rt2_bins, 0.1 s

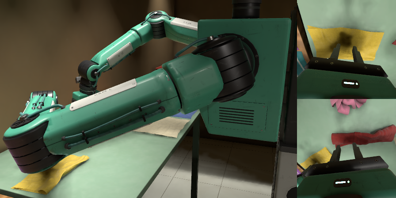R 665 -91 104, 18 0 -98, -34 -94 -7, 40. L 637 158 39, 0 0 -100, -5 -100 0, 41. Base. Camera -11 852 489, 37 -89 -26, -92 -38 -1

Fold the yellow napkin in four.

0 124 132 127 127 128 132 163 129 128 130 128 128 120 161 128 128 128
